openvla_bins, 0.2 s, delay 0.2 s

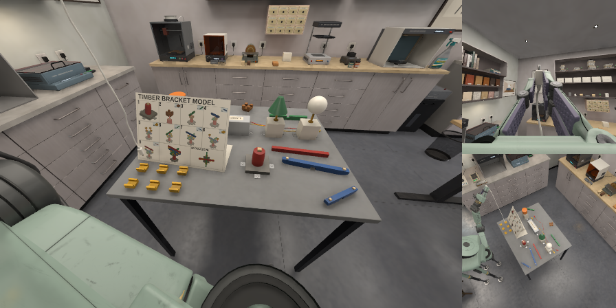R -324 -488 77, -18 -94 27, 98 -14 15, 13. Base. Camera 483, 0 -74 -67

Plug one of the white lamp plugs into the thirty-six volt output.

128 128 128 128 128 128 0 128 128 128
